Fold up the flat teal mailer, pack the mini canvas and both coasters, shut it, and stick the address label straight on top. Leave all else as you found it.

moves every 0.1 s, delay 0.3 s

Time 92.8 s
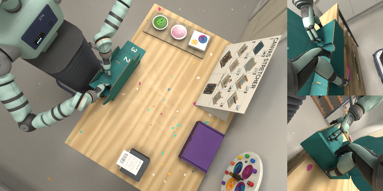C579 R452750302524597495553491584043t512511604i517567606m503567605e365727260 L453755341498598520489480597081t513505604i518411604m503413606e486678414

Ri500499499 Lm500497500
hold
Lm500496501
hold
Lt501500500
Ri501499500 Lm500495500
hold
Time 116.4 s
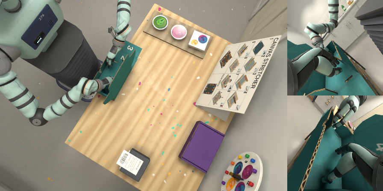C579 R457758314510599489579499561080t513492603i518589604m504590605e375731267 L458749346488597477545526585011t513472604i517449605m503448606e473712448

L521466522493500504500
Rm501495501 L519470523491500505500i500501500
L511483514494500503500
hold
hold
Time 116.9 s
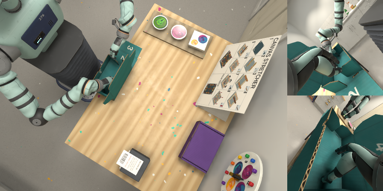C579 R457758314510599489579499561080t513492603i518589604m504590605e375731267 L466737353485594470544533584012t513472604i518447606m503448606e473706454

Rm501496502
hold
hold
L500499501
L500500501
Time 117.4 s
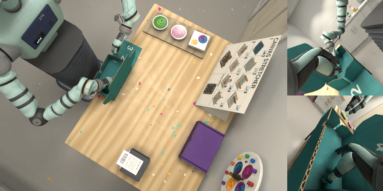C579 R457758314510599489579499561080t513492603i518589604m504590605e375731267 L468735355483593467543537582011t513472604i518448606m503448606e471705458

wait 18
Ri500501500
hold
hold
hold
hold
Rm500495502
hold
hold
hold
Ri500501500
hold
Rm501496501
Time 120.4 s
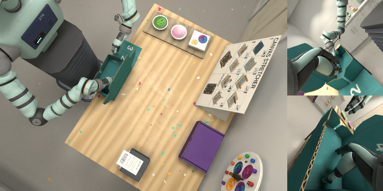C579 R457758314510599489579499561080t513492603i518589604m503590605e375731267 L468735355483593467543537582011t513472604i518448606m503448606e471705458

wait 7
L505503523494496503500t500503500i500498499m500498499
L511507546487492505500t500509500i500492499m500492499
L513509556485490505500t500514500i500487500m500487500
L513510555485490506500t500513500i500487500m500487500
L512514552484490506500e443533525
L512519550482490506500m500496500e437550510
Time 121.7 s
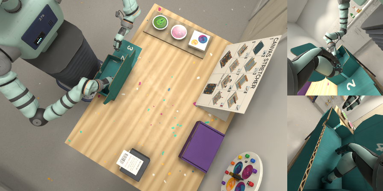C579 R457758314510599489579499561080t513492603i518590604m504590605e375731267 L470736364482589457537546581017t513475604i518446605m503446605e462706468

R499506498t501503500 L510531545479489506500e438559491
L507542537476488505500e445561473
Rm502496502 L503547523478491504500e457559454
Rm502495502 L499548509482494503500e471555438
L496547496486497503500e485542435
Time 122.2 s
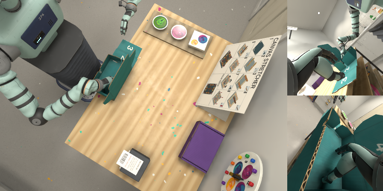C579 R457758314510599489579499561080t513492603i518590604m503590605e375731267 L477746391484567427516575565042t513488604i518433605m503433605e431726478

L493542487490499502500e495529440
L490525477495500501500e494518456
L488507471499501501500e489510473
L490487476
L493472484502500500500
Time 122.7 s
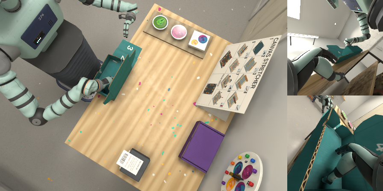C579 R457758314510599489579499561080t513492603i518590604m504590605e375731267 L477767396489540409505592539042t513488604i518433605m503433605e417752448

L494460488503500499500e486499507
L495453488504500499500e490498509
L494455482504502500500e496500502
L495459473503503500500
L499468463503506500500
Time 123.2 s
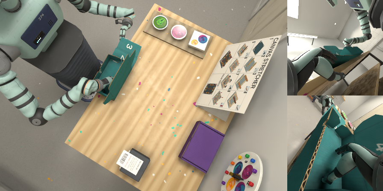C579 R457758314510599489579499561080t513492603i518590604m504590605e375731267 L472761384489540409505592539042t513488604i518433605m503433605e410754442

L503476457503510499500
L504484456503512499500i499498500
L504491458503512499500
L504497466502511499500
L503502474501510500500
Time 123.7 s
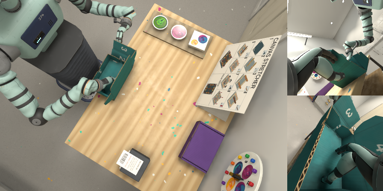C579 R457758314510599489579499561080t513492603i518590604m504590605e375731267 L470742368481547414511588546042t513488604i518435605m503433605e417755439

L504506479501509500500i500498501
Rm501495502 L505508481502507499500
L505510482508504496500
Rm501495501 L504511485514502493500e514495492
L502507489518500491500i500501500
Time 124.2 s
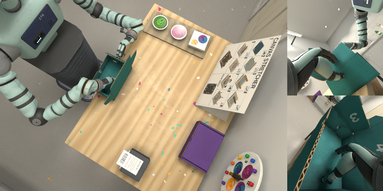C579 R457758314510599489579499561080t513492603i518590604m504590605e375731267 L472741351463550421521587545043t513488604i518433605m503433605e434752430

L499502492520499489500i500502499
L497501494519498488500m500502500
L497501494517497486500
Ri500499500m501495502 L498502494516496485500i500502500m500502500
L498502495515496485500e506496499
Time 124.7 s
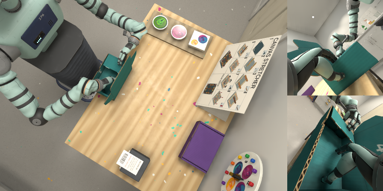C579 R457758314510599489579499561080t513492603i518590604m504590605e375731267 L474746344469572438533569564044t513488604i518432606m504431605e442749427

L497503495515497484500e507496496
L497504495516497484500e510495496
L498505495516498484500m500501501e512494495
L499505496515499485500e511493494
L499503498509499491500e506496496
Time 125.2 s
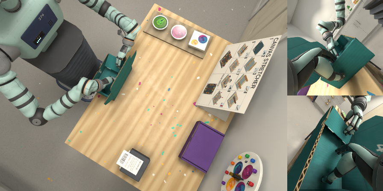C579 R457758314510599489579499561080t513493603i518589604m503590605e375731267 L473748342496593462543535583043t513488604i518433605m504433605e447746428

hold
Li501501501
hold
hold
Lm500500499
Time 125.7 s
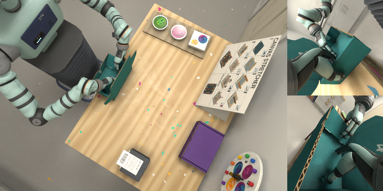C579 R457758314510599489579499561080t513493603i518589604m503590605e375731267 L473750341517597482545509589042t513488604i517433605m504434606e451744426

Rm501494502 Lm500499499
hold
Li500502499
hold
hold
Li499502500
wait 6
Li501502500
hold
hold
L500500500
hold
Rm501493501 Li500502500
hold
hold
Rt501502501
hold
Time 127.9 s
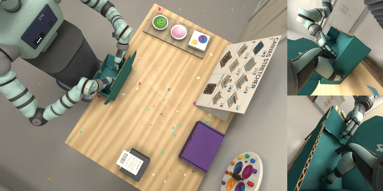C579 R457758314510599489579499561080t513493603i518589604m503590605e375731267 L473750341516597481545509589043t513488604i518433605m504433605e451744426

hold
Rm501494502
hold
Ri500499500
hold
Ri500500501
Ri500501500 Li499502500
hold
Ri500499500
Rt501503501i500499501
R498497498t500511502i500491501m500493500 L500503500503500499500t500495500i501500500m500505500
R498482497m500494500 L500507499508501498500
R499465498500501501500t499507501m500496500 L501509499508501498500
R498454500t499504500i500495500m500495500 L501509500t500496500i500504500m500501500
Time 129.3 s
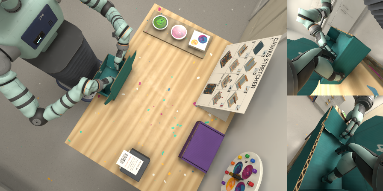C579 R457758314510599489579499561080t513493603i518588604m503590605e375731267 L473750341516597481545509589043t513488604i517433605m504433605e451744426

R495458494499494499500i500495500m500495500 L501508501t500492499i500506500m500501500
R492469484497485497500t500502500i500494500m500495500e495482484 L501506502t501491499i500506500m500502500
R489484475497478496500t500503500i500495500m500495500e484490486 L502504501t501490498i500506499m500504499
R488497469496473496500i500495500m500495500e478496488 L502502500t501490498i500507499m500505499
R490511473497477496500i500495500m500495500 L502500501t501490498i499507498m500505499
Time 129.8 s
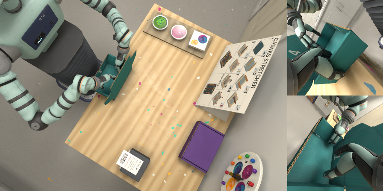C579 R457743312509599488579500562063t513503605i517578605m504581605e380721260 L474755341518598490546501589037t513485604i518434605m503436605e452743425

R495523483498487498500t500503500i500495500m500495500 L501499502t501490499i499508499
R499529492499494499500i500495500m500495500 L501498503t501489498m500504500
R500529498t500503500i500495500m500495500 L502497504t501488497i500509498m500505499
R500525500499500500500t500503500i500495500m500495500 L501497504t501487496i500511497m500507498
R500521500t500503500i500495500m500495500 L500496503t501486496i500512497m500507498
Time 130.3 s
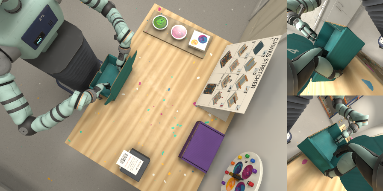C579 R452742298521597489548500588051t513507605i517569605m504573605e370720256 L475756342518598490546501589026t513478604i518439605m503440604e452743426

R499514501t500503500i500495500m500495500 L500497503t501484495
Rt500504500i500495500m500495500 L500498502t501483495i499512497m500507498
Rt500504500i500495500m500495500 L500498502t502482494i499512497
Rt500505500i500495500m500495500 Lt502481494i499513497m501507498
Rt500505500i500495500m500495500 Lt502480493i500514496m501508498
